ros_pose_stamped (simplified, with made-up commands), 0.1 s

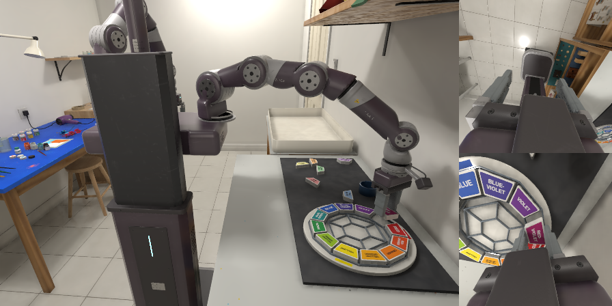R -139 -702 888, 1 0 -100, 50 -87 0, 36. L 342 71 1023, 0 0 -100, 0 -100 0, 94. Base. Camera -816 -339 1342, 92 11 -38, 11 -99 -4
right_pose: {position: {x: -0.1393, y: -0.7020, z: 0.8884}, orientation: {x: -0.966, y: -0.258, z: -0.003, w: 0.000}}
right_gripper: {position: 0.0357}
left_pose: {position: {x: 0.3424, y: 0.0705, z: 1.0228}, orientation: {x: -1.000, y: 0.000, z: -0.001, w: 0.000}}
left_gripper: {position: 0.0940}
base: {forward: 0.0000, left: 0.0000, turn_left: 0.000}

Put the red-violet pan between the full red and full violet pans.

right_pose: {position: {x: -0.1376, y: -0.7030, z: 0.8882}, orientation: {x: -0.966, y: -0.258, z: -0.004, w: 0.000}}
right_gripper: {position: 0.0258}
left_pose: {position: {x: 0.3422, y: 0.0705, z: 1.0229}, orientation: {x: -1.000, y: 0.000, z: 0.000, w: 0.000}}
base: {forward: -0.0001, left: 0.0000, turn_left: 0.000}
